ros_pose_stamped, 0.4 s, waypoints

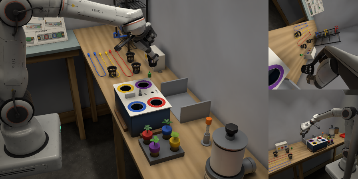R 642 238 215, 57 6 -82, -10 100 1, 29, tips 22 32 176, 22 101 178, 9 64 90, -14 60 80, -31 60 72. Base. Camera 303 -970 800, 17 83 -52, 97 -22 -3
pose: {position: {x: 0.6417, y: 0.2375, z: 0.2155}, orientation: {x: -0.044, y: 0.953, z: 0.020, w: 0.300}}
gripper: {position: 0.0291}
thumb: {thumb_x: 0.0216, thumb_y: 0.0321, thumb_z: 0.1763}
index: {index_x: 0.0215, index_y: 0.1014, index_z: 0.1777}
middle: {middle_x: 0.0091, middle_y: 0.0635, middle_z: 0.0895}
ring: {ring_x: -0.0141, ring_y: 0.0601, ring_z: 0.0799}
little: {little_x: -0.0313, little_y: 0.0597, little_z: 0.0725}
base: {forward: 0.0000, left: 0.0000, turn_left: 0.000}

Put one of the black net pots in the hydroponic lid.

pose: {position: {x: 0.5730, y: 0.1510, z: 0.1975}, orientation: {x: -0.006, y: 0.955, z: 0.002, w: 0.297}}
gripper: {position: 0.0140}
thumb: {thumb_x: 0.0224, thumb_y: 0.0410, thumb_z: 0.1748}
index: {index_x: 0.0224, index_y: 0.0927, index_z: 0.1760}
middle: {middle_x: 0.0091, middle_y: 0.0636, middle_z: 0.0896}
ring: {ring_x: -0.0144, ring_y: 0.0598, ring_z: 0.0797}
little: {little_x: -0.0308, little_y: 0.0596, little_z: 0.0724}
